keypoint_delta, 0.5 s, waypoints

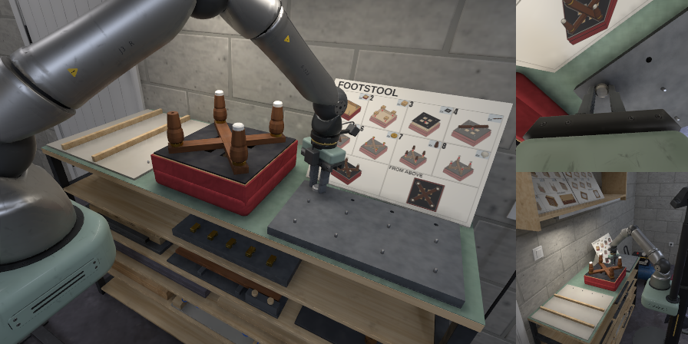R 168 421 654, 0 100 0, 51 0 -86, 25. Base. Camera 457, 1 51 86, 100 -2 0

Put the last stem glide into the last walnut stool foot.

R499464501512500478487500520
